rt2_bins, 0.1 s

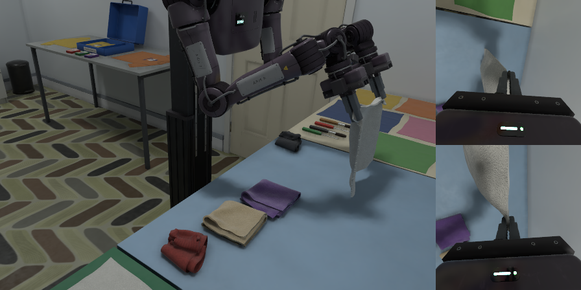R 547 -68 1076, 50 -1 -87, 86 -4 50, 4. L 547 167 1075, 50 -1 -87, 87 -1 50, 5. Base. Camera 785 -1006 1425, -54 72 -45, 80 61 2

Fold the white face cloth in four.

0 128 128 128 128 128 128 242 128 128 128 128 128 128 239 128 128 128
